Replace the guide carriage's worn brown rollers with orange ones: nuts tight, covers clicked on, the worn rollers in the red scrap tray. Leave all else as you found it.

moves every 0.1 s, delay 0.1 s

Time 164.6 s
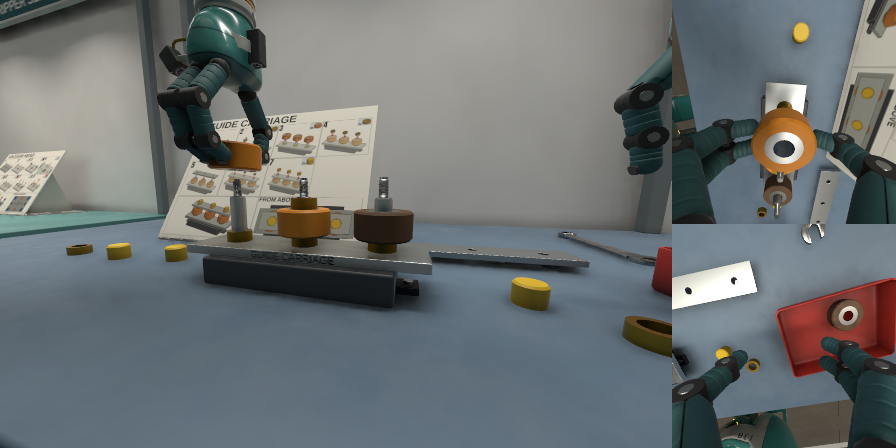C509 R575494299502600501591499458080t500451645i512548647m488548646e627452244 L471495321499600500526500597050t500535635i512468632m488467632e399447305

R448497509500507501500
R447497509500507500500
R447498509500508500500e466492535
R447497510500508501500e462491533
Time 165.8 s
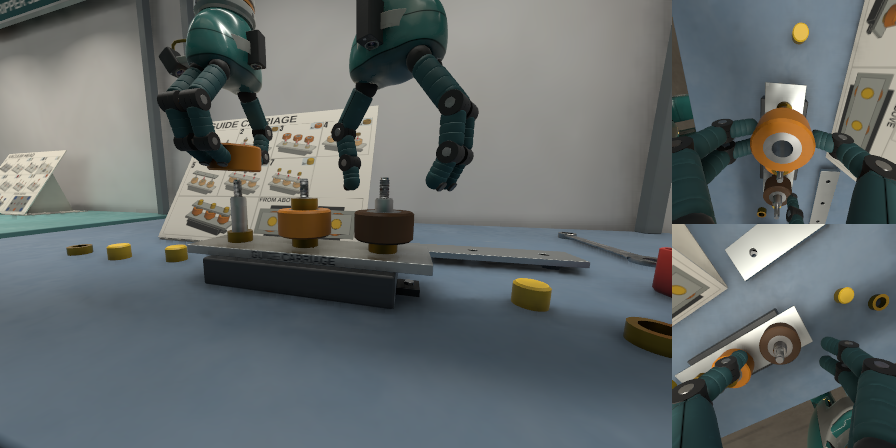C509 R513497310501600500572499431080t500451645i512548647m488548646e582448283 L471495321500600500526500597051t500534634i512467632m488466634e399447305

R500504500500501500500
hold
hold
R500507500t500505500i500496500m500496499 L500500501499500498500
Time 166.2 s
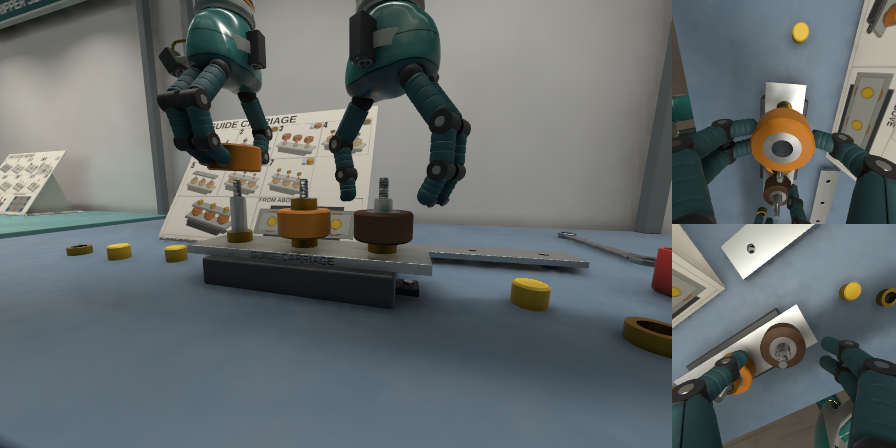C509 R512501310500600500570500428080t500451645i512548647m488548646e581450284 L471495321500600500526500597050t500534634i512467632m488466634e398447305

R501514501t500505499i500495499m500495498 L500502501498500497500
R501517501m500495497 L499503501497500497500
R500516500t500503498i500495496m500493494 L499503501497500497500
R500513499t500505493i500495493m500495493 L500506501498500498500
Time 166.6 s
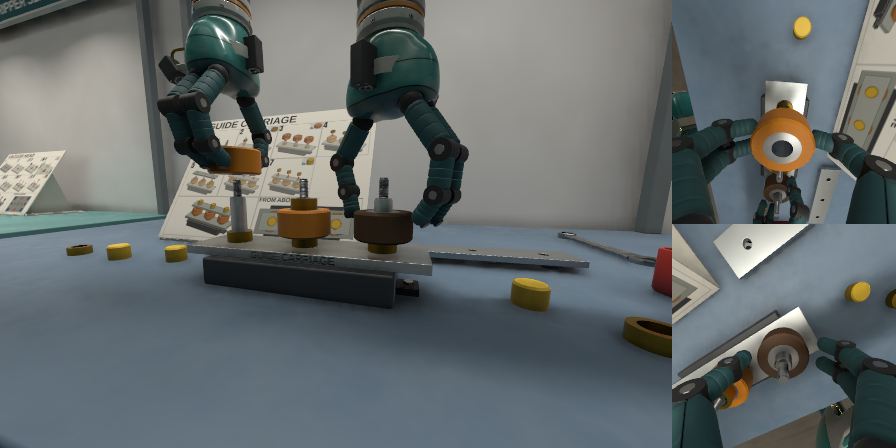C509 R512506310500600500570500428070t500456644i512543646m488542644e582452284 L471496322504600497526502597050t500534634i512467632m488466634e397448304

R500510500i500495493m500495493 L500510500499500499500
R500507500t500505493i500496493m500496493 L500511499
R500504500t500504495i500496493m500496493 L500509500
R500503500i500496493m500496494 L500505500
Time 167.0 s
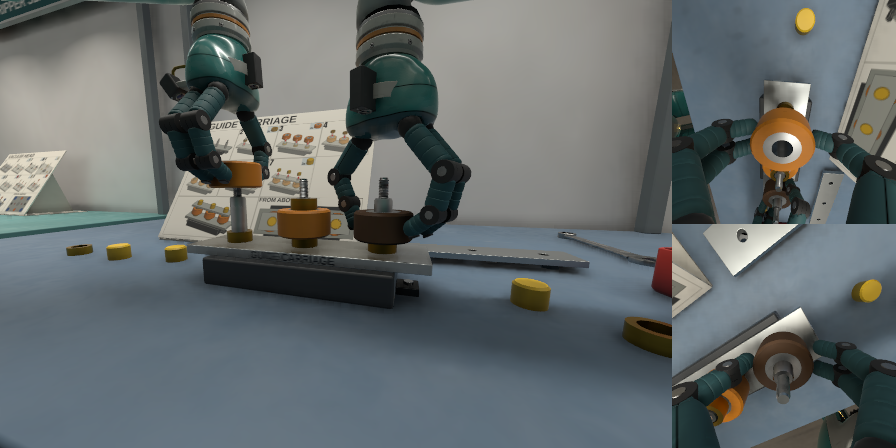C509 R512510310500600500570500428059t500461638i512537639m488536637e582455285 L471500322505600495526503597050t500534634i512467632m488466634e396449304

R500503500t500502497i500495494m500495496
Rt500497504i500495496m500500501
Rt500496505i500495498
Ri500496499
